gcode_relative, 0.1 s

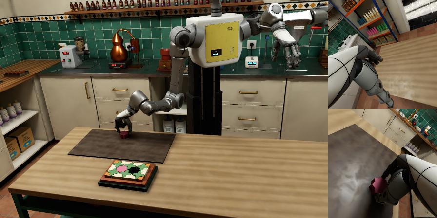R 157 -645 876, 0 0 -100, -63 -78 -1, 26, tips 14 20 134, 16 77 135, 7 47 79, -11 44 71. L 565 46 1263, 0 0 -100, -100 0 0, 104, tips 9 10 133, 25 -112 135, 6 -113 135, -11 -113 131. Base. Camera 1588 -875 1631, -87 29 -40, 34 94 -7

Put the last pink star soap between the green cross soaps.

T1 G91 G1 X-0.2 Y-0.1 Z2.0 A0.0 B0.0 C0.0 S10.2
T1 M100 (thumb) 0.1 2.4 -0.6
T1 M100 (index) 0.4 -1.7 -0.8
